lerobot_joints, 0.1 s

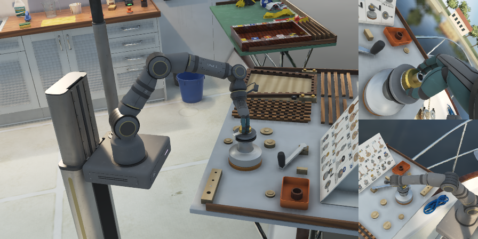R joints -38 31 -12 81 -31 78 108, 508 128 158, 0 -1 -100, 31 -95 0, 39, tips 11 13 104, 17 66 105, 3 64 105. Torso joints 575. Base. Camera 727 -1302 1003, -28 83 -48, 96 28 -8
{"j1.pos": -37.6, "j2.pos": 30.8, "j3.pos": -11.7, "j4.pos": 80.8, "j5.pos": -31.5, "j6.pos": 77.9, "j7.pos": 108.5, "grip.pos": 48, "thumb_x.pos": 10.6, "thumb_y.pos": 13.3, "thumb_z.pos": 104.4, "index_x.pos": 17.5, "index_y.pos": 65.5, "index_z.pos": 105.4, "middle_x.pos": 2.9, "middle_y.pos": 63.5, "middle_z.pos": 105.0, "t1.pos": 575.5, "forward.pos": 0.0, "left.pos": 0.0, "turn_left.pos": 0.0}

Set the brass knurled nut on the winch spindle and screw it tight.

{"j1.pos": -37.5, "j2.pos": 31.4, "j3.pos": -11.7, "j4.pos": 79.7, "j5.pos": -31.0, "j6.pos": 78.6, "j7.pos": 108.6, "grip.pos": 29, "thumb_x.pos": 25.6, "thumb_y.pos": 42.8, "thumb_z.pos": 95.6, "index_x.pos": 16.4, "index_y.pos": 46.1, "index_z.pos": 100.9, "middle_x.pos": 3.2, "middle_y.pos": 56.0, "middle_z.pos": 102.9, "t1.pos": 575.5, "forward.pos": 0.2, "left.pos": 0.2, "turn_left.pos": 0.0}
